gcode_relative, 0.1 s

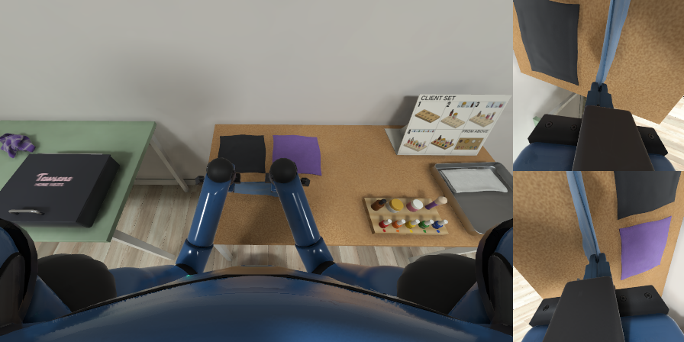R 469 -76 151, 35 0 -94, 94 -3 35, 5. L 470 102 148, 34 -1 -94, -94 4 -34, 5. Base. Head 0 58. Camera 100 0 827, 53 0 -85, 0 -100 0

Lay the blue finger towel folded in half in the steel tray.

T1 G91 G1 X8.0 Y-8.3 Z3.6 A0.0 B-1.6 C0.4 S0.0
T2 G91 G1 X6.9 Y-8.2 Z4.9 A-0.1 B-1.1 C0.4 S0.0
